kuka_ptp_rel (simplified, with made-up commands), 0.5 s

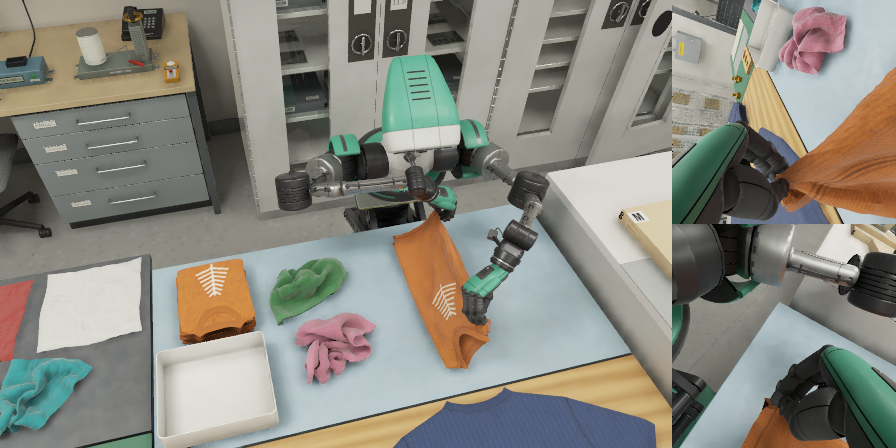R joints 139 40 -90 123 136 -59 -10, 332 35 925, -22 -1 -98, -5 100 0, 0, tips 14 55 118, 22 55 124, 3 58 125, -12 53 122, -28 55 109. L joints 121 16 -72 54 98 -67 -58, 743 4 962, 48 2 -88, -5 100 0, 0, tips 10 -49 120, 18 -58 125, 2 -58 126, -12 -51 121, -28 -53 109. Torso joints 77. Base. Camera 1444 -477 2077, -69 13 -71, 19 98 -1

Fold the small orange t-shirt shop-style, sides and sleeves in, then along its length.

R: PTP_REL {A1 0.13, A2 -3.01, A3 -3.26, A4 0.54, A5 -3.72, A6 4.42, A7 0.66}
R: GRIP(0.5)
L: PTP_REL {A1 -1.08, A2 1.38, A3 0.22, A4 1.04, A5 0.27, A6 -0.31, A7 -0.11}
